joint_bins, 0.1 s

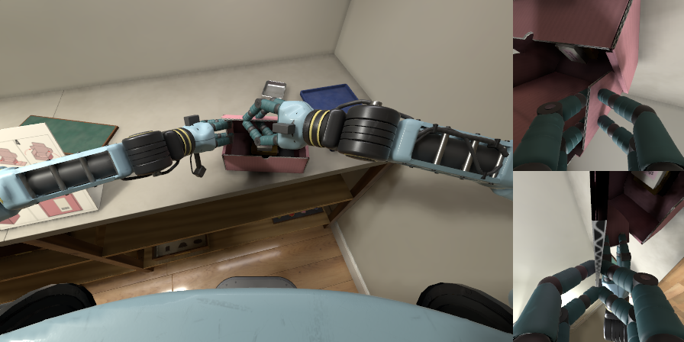R joints 68 56 -73 138 42 -42 -108, 440 4 225, 55 72 -41, -61 1 -79, 0, tips 19 -7 130, 19 5 130, -19 5 130, -19 -5 130. L joints 58 62 -77 130 -158 40 168, 504 81 132, 71 -51 -48, 38 85 -35, 0, tips 19 6 131, 19 -10 132, -19 -11 132, -19 6 130. Torso joints 699. Base. Head 0 58. Camera 122 0 535, 53 0 -85, 0 -100 0

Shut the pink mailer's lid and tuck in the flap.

117 133 128 127 110 146 125 0 128 128 128 128 128 128 128 128 128 128 128 128 128 128 128 128 128 128 128 0 128 128 128 128 128 128 128 128 128 128 128 128 128 128 128 128 128 128
